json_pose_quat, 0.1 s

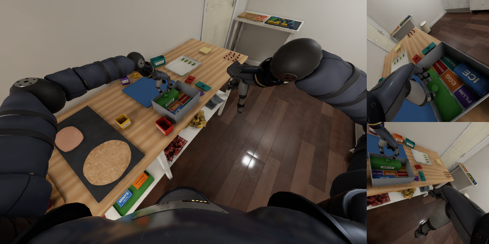R 446 -210 250, 0 0 -100, 100 0 0, 96, tips 15 -12 123, 21 106 124, 4 106 125, -13 107 122, -28 104 102. L 665 76 105, -4 -1 -100, -65 76 2, 27, tips 15 -26 124, 24 -68 125, 6 -67 125, -10 -41 63, -21 -38 57. Base. Camera 122 -3 570, 57 -3 -82, -5 -100 0
{"right": {"position": [0.446, -0.210, 0.250], "rotation": [0.000, -0.707, -0.707, 0.000], "gripper": 0.096, "thumb": [0.015, -0.012, 0.123], "index": [0.021, 0.106, 0.124], "middle": [0.004, 0.106, 0.125], "ring": [-0.013, 0.107, 0.122], "little": [-0.028, 0.104, 0.102]}, "left": {"position": [0.665, 0.076, 0.105], "rotation": [0.023, 0.348, -0.937, -0.001], "gripper": 0.027, "thumb": [0.015, -0.026, 0.124], "index": [0.024, -0.068, 0.125], "middle": [0.006, -0.067, 0.125], "ring": [-0.010, -0.041, 0.063], "little": [-0.021, -0.038, 0.057]}, "base": [0.000, 0.000, 0.000]}

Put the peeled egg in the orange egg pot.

{"left": {"position": [0.664, 0.076, 0.106], "gripper": 0.026, "index": [0.024, -0.067, 0.125], "ring": [-0.010, -0.041, 0.065], "little": [-0.021, -0.038, 0.059]}}
